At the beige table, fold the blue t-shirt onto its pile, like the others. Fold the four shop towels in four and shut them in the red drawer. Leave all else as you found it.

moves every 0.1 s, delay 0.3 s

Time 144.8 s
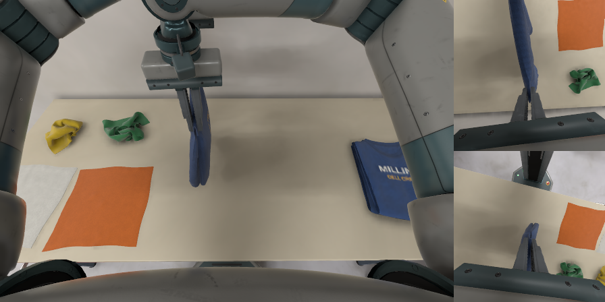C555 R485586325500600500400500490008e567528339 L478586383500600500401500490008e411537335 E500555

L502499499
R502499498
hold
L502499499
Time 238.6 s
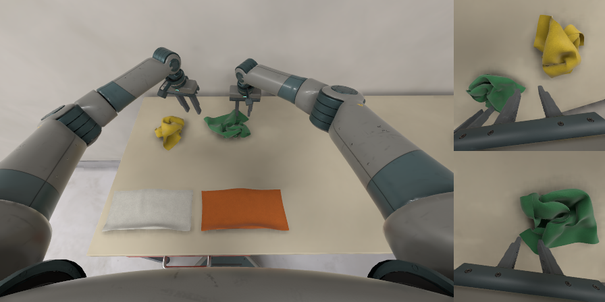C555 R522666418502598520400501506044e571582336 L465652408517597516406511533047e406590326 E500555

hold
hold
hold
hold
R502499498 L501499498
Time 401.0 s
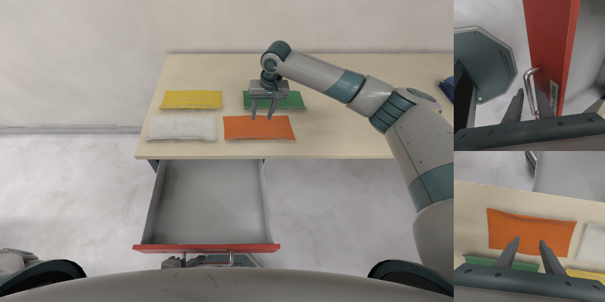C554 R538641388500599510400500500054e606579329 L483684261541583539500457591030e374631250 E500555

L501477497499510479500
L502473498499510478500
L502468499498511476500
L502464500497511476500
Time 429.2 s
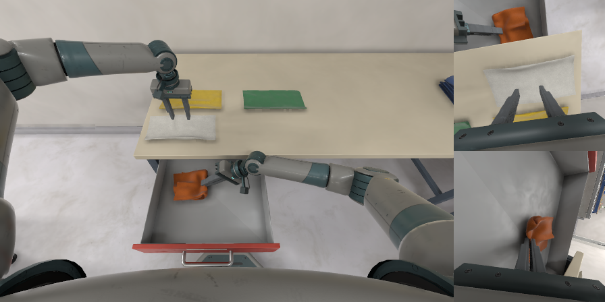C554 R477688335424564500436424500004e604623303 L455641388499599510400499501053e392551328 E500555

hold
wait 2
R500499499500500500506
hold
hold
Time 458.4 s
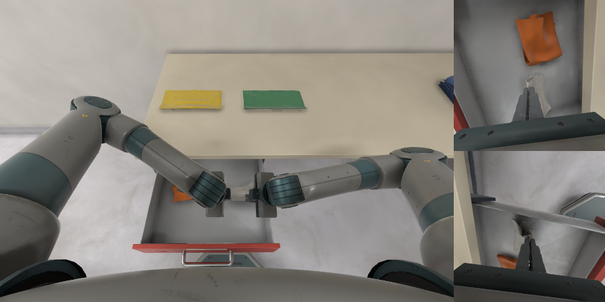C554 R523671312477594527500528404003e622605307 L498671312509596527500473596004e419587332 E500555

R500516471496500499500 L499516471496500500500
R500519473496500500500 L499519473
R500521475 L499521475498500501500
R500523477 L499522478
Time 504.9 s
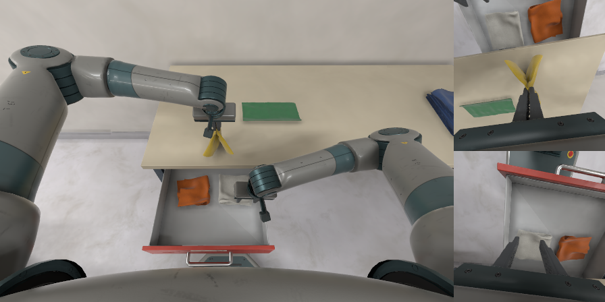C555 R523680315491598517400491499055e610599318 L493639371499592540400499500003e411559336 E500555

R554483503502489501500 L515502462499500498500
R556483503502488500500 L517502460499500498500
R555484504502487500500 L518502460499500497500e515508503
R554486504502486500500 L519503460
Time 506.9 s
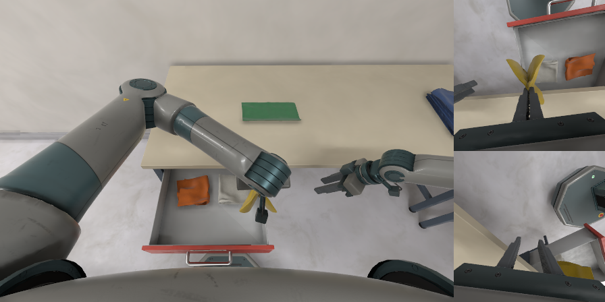C554 R594670326467592521435494424046e666559264 L531646314509593536400510500003e452579337 E500555

R523500508506480504500 L537515470499500497500e541517482
R517500507505481504500 L535518473500501497500e537516482
R512500506503483504500 L532525477500501497500e530518482
R509500505503484504500 L530532480500501497500e525522482
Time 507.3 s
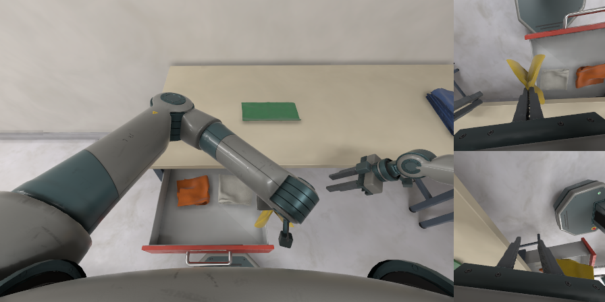C554 R604671329457588519456498410046e667559258 L543650303511593535401512499003e468585333 E500555

R506501504502486503500 L526537484500500497500e519524482
R505502502501488502500 L522537488500500497500e514522484
R502501501501491501500 L517531491500500497500
R501501500500494501500 L511524494
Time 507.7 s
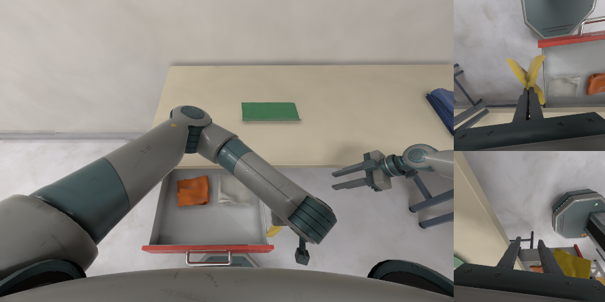C554 R609671331450586514472500404046e666559260 L554659297514593535401514500003e478591327 E500555

L507515495
R500499499500498500500
L501502498
hold
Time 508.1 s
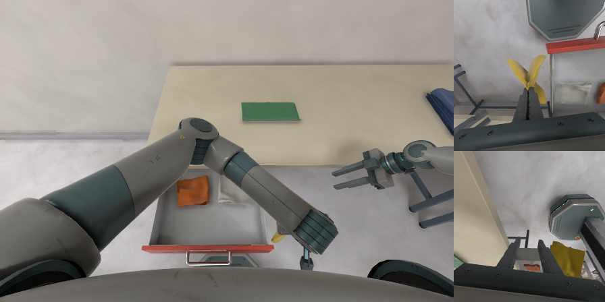C554 R610672332448585510482500402046e666561262 L559668294516593535401517500003e482597323 E500555

hold
hold
hold
R498498499
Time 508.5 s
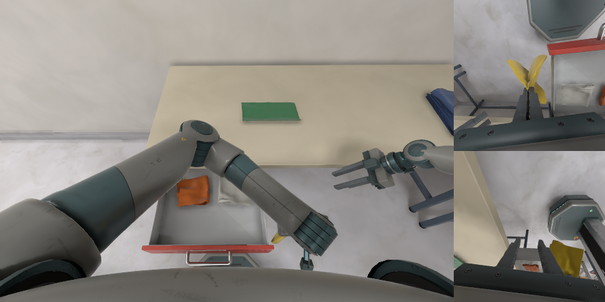C554 R610672332448585509483500401046e666561263 L560670294516592535401517500003e482598322 E500555

R497498499 L498499500
hold
hold
hold
hold
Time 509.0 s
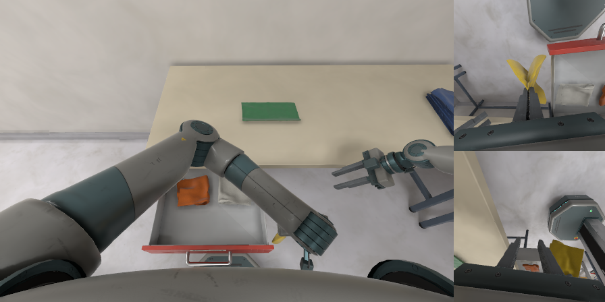C554 R610672332448585509483500401046e666561263 L560670294516592535401517500003e482598322 E500555

hold
L497500502
L495500505
L491502510
L487503514501500499500
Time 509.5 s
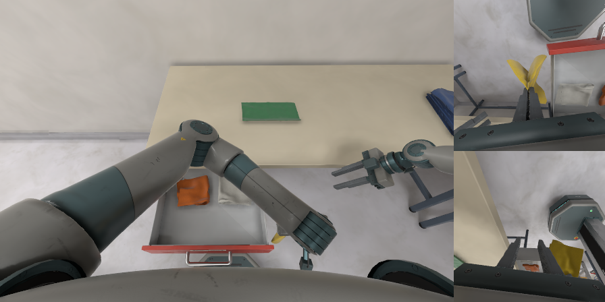C554 R609672332448585509483500401046e666561263 L559670294516592535401517500003e482598322 E500555

L482505515
L477507513e478499509
L473509509501500499500e476500508
L471511505e474503507
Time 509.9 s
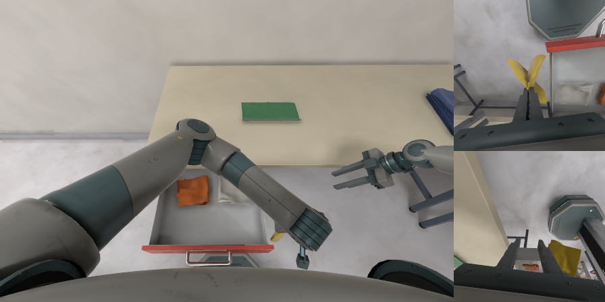C554 R609672332448585509483500401046e665561263 L557670297516592535402517500003e479598323 E500555

L468513502501500498500e471506506
L468514501500499498500e469508505
L466514500500499498500e467508504
L466513500500500498500e467507504
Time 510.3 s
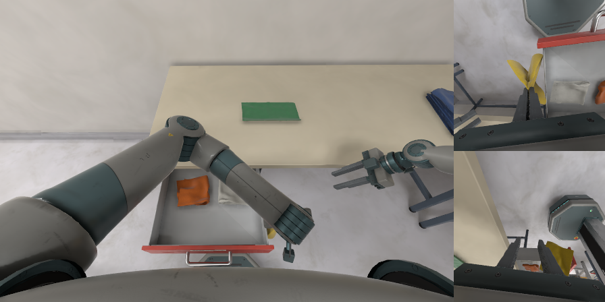C554 R609672331448585509483500401046e666561263 L550673300517592536402518500003e472598326 E500555

L466512499500500497500e466506503
L466512499e466505503
L466510499500500497500e466504502
L466510499
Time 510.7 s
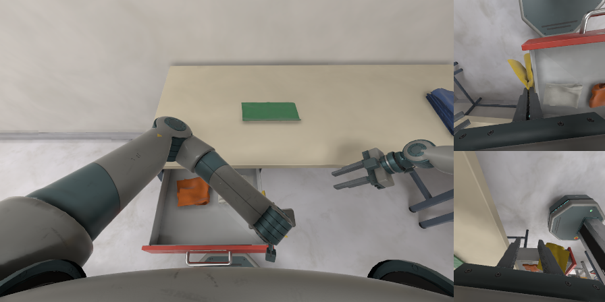C554 R609672331448585509483500401046e666561263 L541677301519591536402520500003e462601327 E500555

L466509499500500498500
L466509499500500498500
L466508499500500498500
L466508498500500497500e458508495
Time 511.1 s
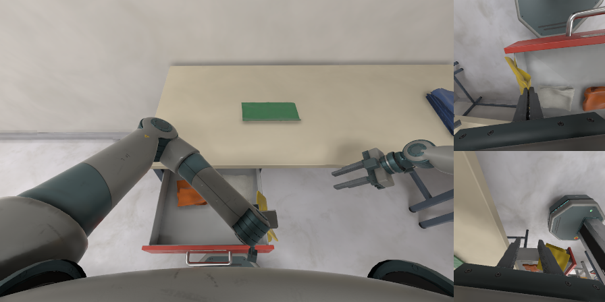C554 R610672331448585509483500401046e666561263 L531681301522591536403523500003e452602328 E500555

L468506497e456513490
L472505497500500498500
L477504497500500498500
L483503498
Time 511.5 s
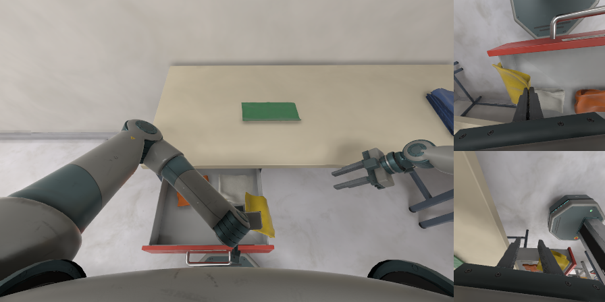C554 R610672331448585509483500401046e666561263 L521684300523590536403525500003e440604327 E500555

hold
hold
hold
hold
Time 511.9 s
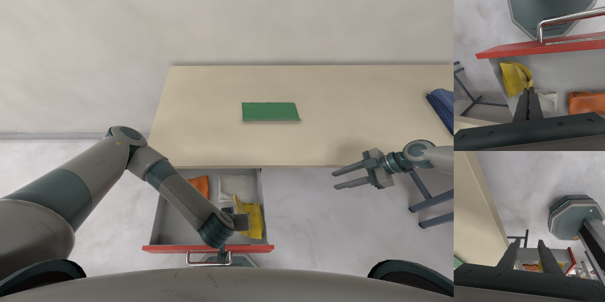C554 R610672331448585509483500401046e666561263 L513686300525590536404527500003e430607325 E500555

hold
L497501499
L494503498500500499500
L490506496
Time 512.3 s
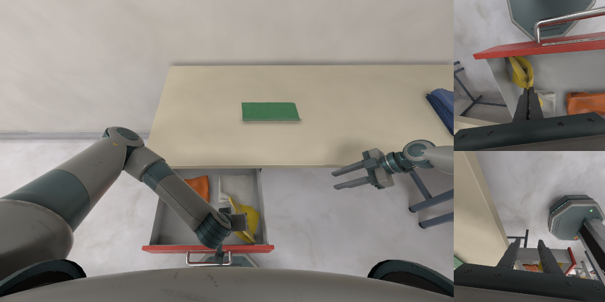C554 R610672331448585509483500401046e666561263 L512686300526590536404527500003e428607324 E500555

L486509494500500498500
L483513493499500498500e476511487
L481516492e469516482
L479518492499501499500e469515481
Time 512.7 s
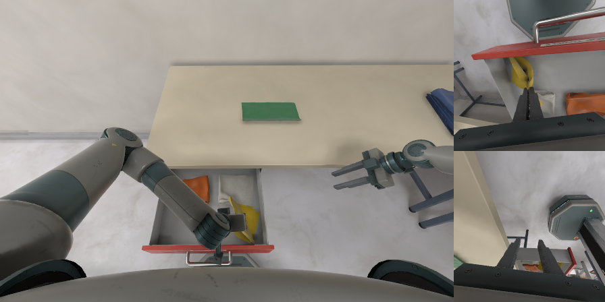C554 R610672331448585509483500401046e666561263 L511687299526590536404528500003e426608324 E500555

L480520491
L480521492499503499500e471511482
L481522492499504500500e469512479
L481522492499505500500
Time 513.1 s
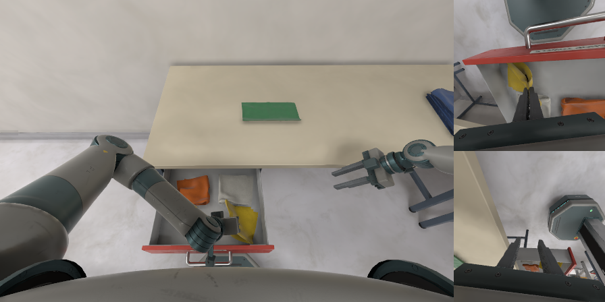C554 R610672331448585509483500401046e666561263 L506691297527590534404529500003e418612319 E500555

L481522492498505500500
L482521493499505500500e475505484
L484519494498504500500e475506482
L487514495e479506484
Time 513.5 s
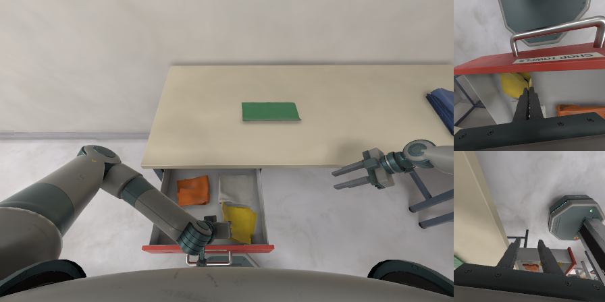C554 R610672332448585509483500401046e666561263 L500698295529590533404529503003e410615313 E500555

L490510497499502500500
hold
hold
L498501499
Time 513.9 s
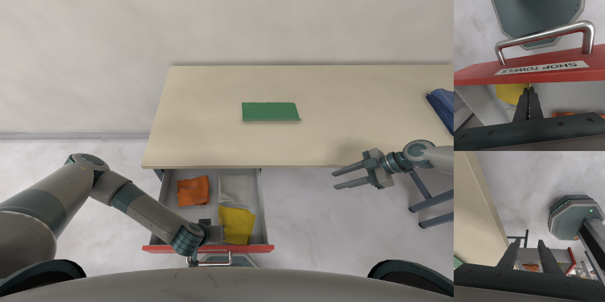C554 R610672332448585509483500401046e666561263 L495704293530591530405529506003e402617308 E500555

hold
hold
hold
L500499499500501500510
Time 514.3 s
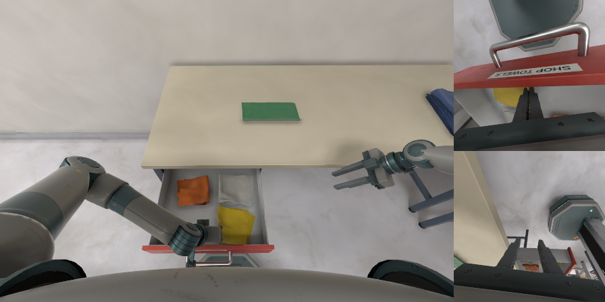C554 R610672332448585509483500401046e666561263 L494706293530591529405529507003e401618307 E500555

L500499499500501500506
hold
hold
L499499500500500499510
hold
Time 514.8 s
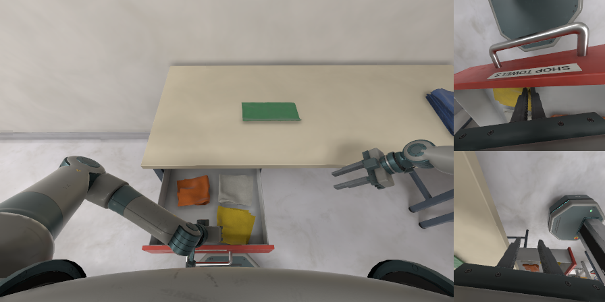C554 R610672332448585509483500401046e666561263 L494706293530591529405529508008e401618307 E500555

hold
hold
L499500499
L495499499
L490498500
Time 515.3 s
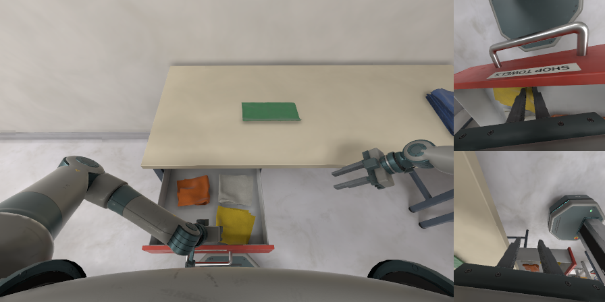C554 R610672332448585509483500401046e666561263 L494706293531591529405530508018e400617307 E500555

L484492502500501502500
L481485503500501504500
L482478505501500506500e496483513
L485473505500500507503
L489470507500500507500
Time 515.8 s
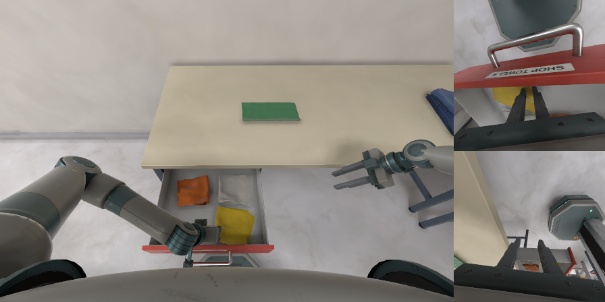C554 R610672332448585509483500401046e666561263 L492705293531591528405529508018e398616306 E500555

L490469507500500507500
L491469509500500506500e506479519
L492469509499500506500
L493469510499500505500
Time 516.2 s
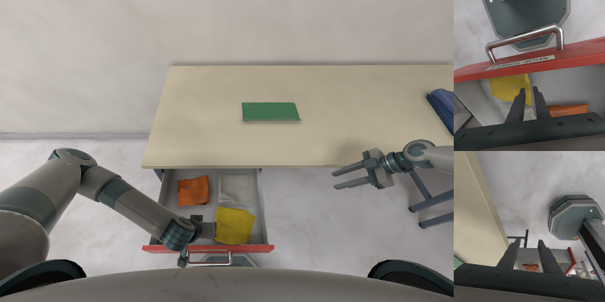C554 R610672332448585509483500401046e666561263 L487698295525593529403523509021e397611310 E500555

L495469511498500505503
L496473510
L498478508
L498486505
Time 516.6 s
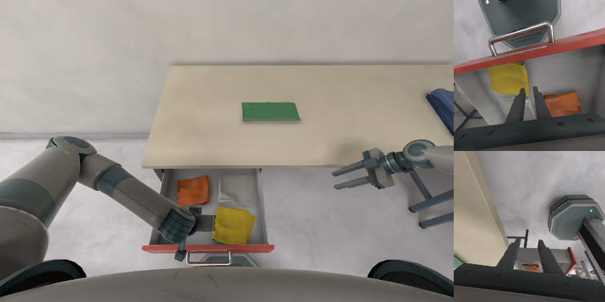C554 R610672332448585509483500401046e666561263 L485688298519594528402517509021e398605315 E500555

L498492502500501501500
hold
hold
L500499499500500500500
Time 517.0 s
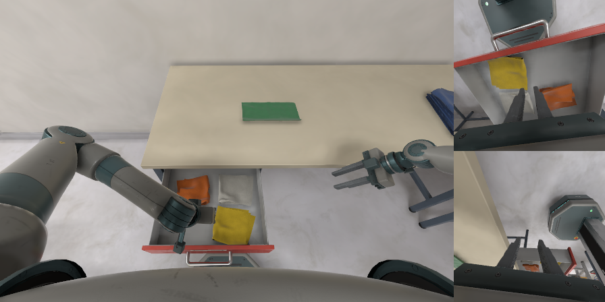C554 R610672331448585509483500401046e666561262 L484681301516595527401515508024e398600319 E500555

hold
hold
L499500499
hold
hold
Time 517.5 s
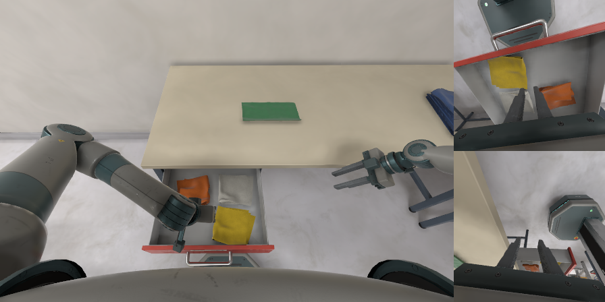C554 R610672331448585509483500401046e666561263 L484680301516595526401514509024e399599319 E500555

hold
R495498498500502499500 L496497503e497491503
R490496497499505498500 L491495508500501500503
R481494495499508497500 L484491516499502501500
R474493493498512496500 L477488522499503501504
R465492491497515495500 L470484528499504501500
R459491490497518495500 L465481531499505501503e461450497
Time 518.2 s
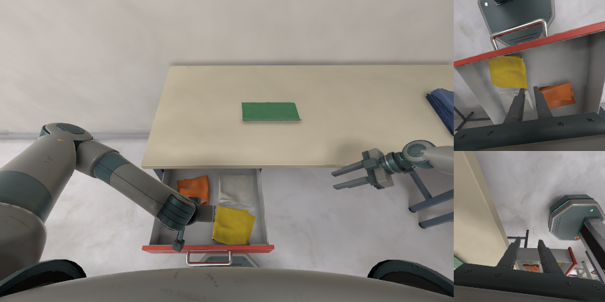C554 R609672331448585510481500402046e666561262 L483680302516595526401514509024e398598320 E500555

R455492489496519495500 L462480533499507501500
R452493490496521496500e496507512 L460480534499508502500
R451494489495521497500 L459481534499509502500
R449495489495522497500 L458481534499510502504
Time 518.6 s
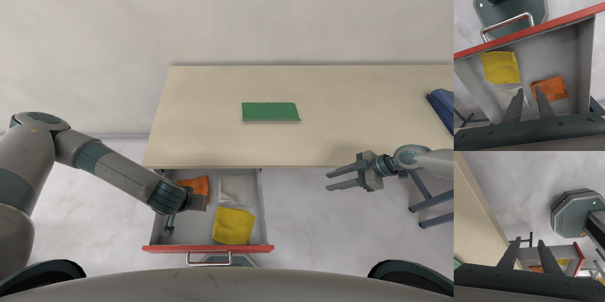C554 R600670329454588514468498405046e666559262 L475676310516596525402513513031e388587319 E500555

R448496490494523498500 L456482533499511502500e461458476
R446497490494523499500 L455483532500512502500e460467470
R445498490494523500500 L455484530500513502500e462472468
R445499490493523501500 L455484529501513502504e466475468
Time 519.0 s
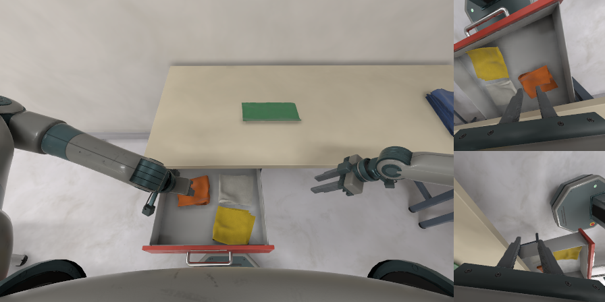C554 R586669326462591518449496414046e665561266 L464671320516596522403511522035e376571316 E500555

R445502489493523502500 L454485528501514503500e468478468
R445505489492523503500 L454486527501516503500e470486466
R444508489492523504500 L453488526502517503500
R443510489491523505500 L453488525502519502503
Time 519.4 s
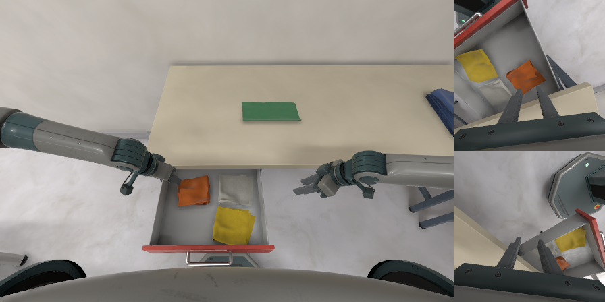C554 R570668323468592520430491429046e661568277 L450666330517597520406509534039e365560306 E500555

R442513489491523507500e463541535 L453489523503520502500e478488470
R441515489491522508500 L453489522504522502500
R445515490491521509500 L455491519504521503500
R450515490492519509500 L459492517504520502500e486497476
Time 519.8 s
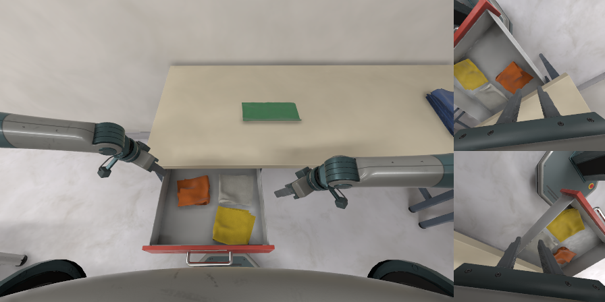C554 R553670320470593520415483449046e652579289 L436662338517597518414506550042e356556296 E500555

R460512492494516508500 L467494513503516502500e489500481
R469510494495512506500 L475495509502513502500e492502486
R480506495497508504500 L484496505
L491497502501505501500
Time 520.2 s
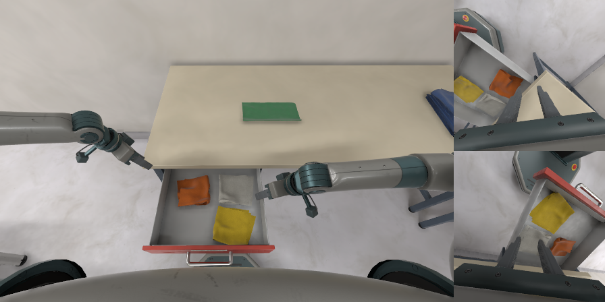C554 R536675317466592518408472472046e641592297 L422659344519597517427503568042e351553287 E500555

hold
R499500499
hold
hold
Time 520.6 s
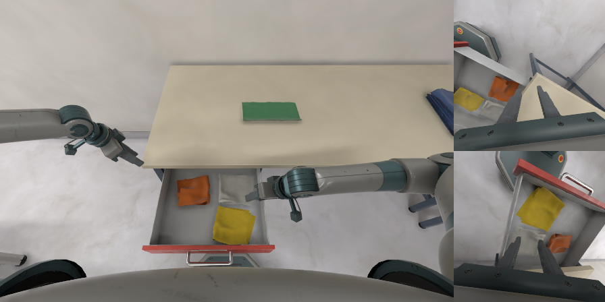C554 R529677315464591518407466483046e636598298 L416658347520597517435500576042e348553283 E500555

hold
hold
L502499499
R502500499 L503499499
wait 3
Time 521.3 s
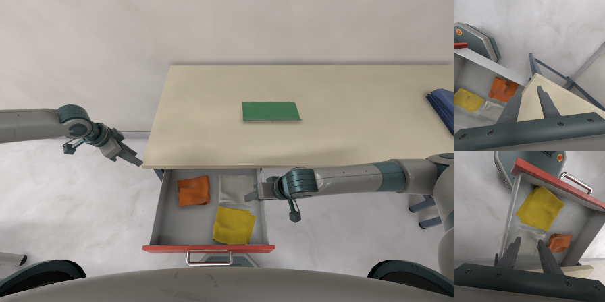C554 R528677315463591518407466484046e636599298 L415658347520596517435500576042e348553283 E500555

hold
R495500500 L501498501
R487501501500501500500 L501497504
R475503504501502499500e474513516 L501495509
R465504506501503499503e463518522 L501494514
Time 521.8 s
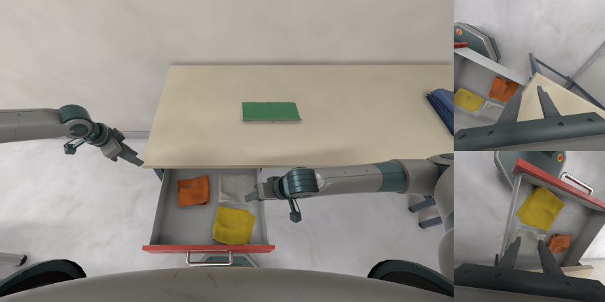C554 R528678315463591518407466484046e636599298 L416658347520597517435500576042e348553283 E500555

R454506507501504498500e452524526 L502492520
R448508508501505498500e444527526 L503491525499500501500
R445509509501505498500e440528524 L504490530
R447509509502505498500e441526521 L505491533
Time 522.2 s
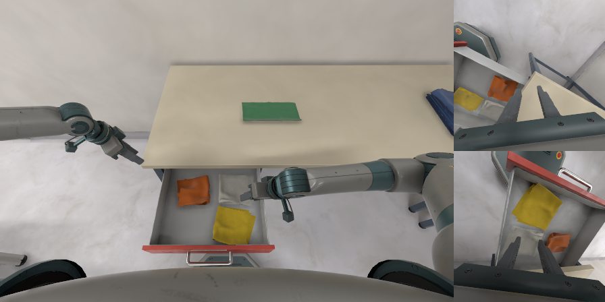C554 R523679316464591519407467485049e630602302 L416657349520597517435500576042e349552285 E500555

R451510509502505498500e444523517 L506492535
R456511509502504498503e449519514 L506492537500500501500
R461512508501504498500e455516510 L507493539
R466513508501503499500e460514507 L508494541500500502500
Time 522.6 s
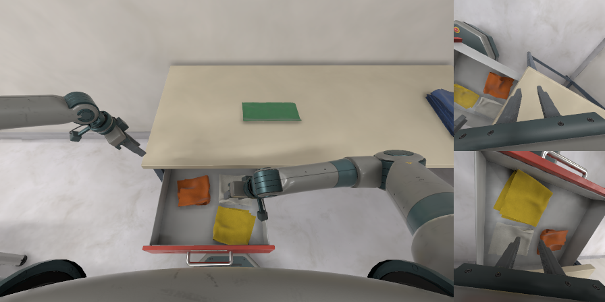C554 R507682319467592521406469489049e613611309 L417655358520597516435501576042e353551291 E500555

R470514507501503499500e464513505 L509495543499500502500
R472514508502503499500 L511495546
R475515508 L513496550
R478516507501502498500 L515496552499500501500
